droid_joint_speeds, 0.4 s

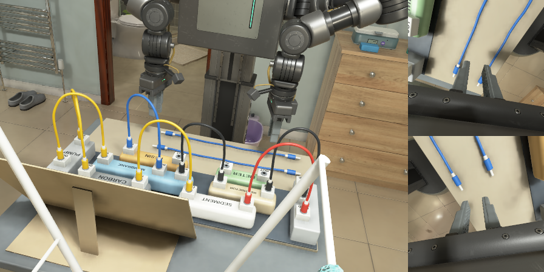R joints 107 18 -117 119 -64 3 -71, 439 -139 113, 1 -1 -100, 98 -18 1, 23. L joints 110 29 -124 123 -61 2 -77, 444 222 113, 1 0 -100, -97 -25 -1, 23. Torso joints 782. Base. Camera 1370 210 648, -83 -17 -53, -25 96 9

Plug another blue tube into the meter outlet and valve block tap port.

[-0.02, -0.78, -0.12, -0.23, -0.30, 0.27, 0.18, 0.79, -0.04, -0.25, -0.23, 0.24, -0.34, -0.11, 0.10, 0.79, -0.002, 0.000, 0.000, 0.000]
